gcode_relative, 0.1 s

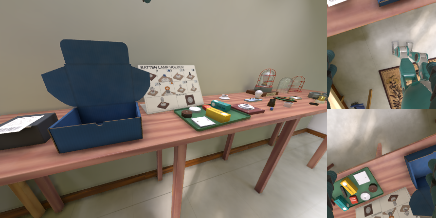R 434 -34 373, 0 1 -100, 0 100 1, 126, tips 0 -75 146, 12 74 147, -12 74 147. L 336 318 314, 1 1 -100, 0 -100 -1, 126, tips 0 75 145, 12 -74 147, -12 -74 147. Base. Head 2 22. Camera 196 2 255, 93 3 -37, 4 -100 0

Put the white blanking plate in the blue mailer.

M100 (base) 19.2 3.7 2.6
